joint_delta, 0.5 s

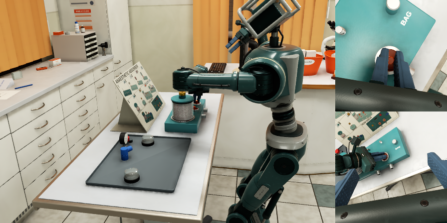R joints 19 68 50 140 -71 107 57, 286 -315 333, 67 32 -67, 4 -92 -39, 110. L joints 89 8 -97 99 -109 59 37, 424 -132 80, 24 -42 -88, -87 -50 0, 10. Torso joints 426. Base. Camera -91 1487 659, 37 -86 -35, -92 -38 -4

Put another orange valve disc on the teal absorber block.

L500500500500500500500513 B500500500
